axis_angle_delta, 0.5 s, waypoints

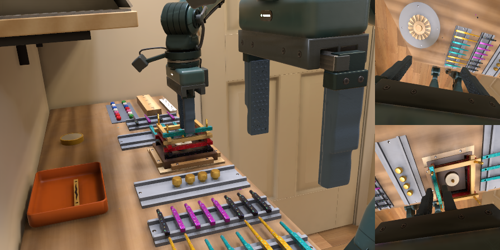R 508 -221 82, 0 0 -100, 2 -100 0, 22. L 533 207 201, 0 0 -100, 0 -100 0, 110. Base. Camera 695 470 322, -25 -91 -32, -96 28 -6

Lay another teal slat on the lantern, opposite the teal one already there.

right position: -1.2 -8.2 3.6; rotation: 0.00 0.00 1.00 35.0
left position: 0.0 0.0 0.0
base: 0.0 0.0 0.0
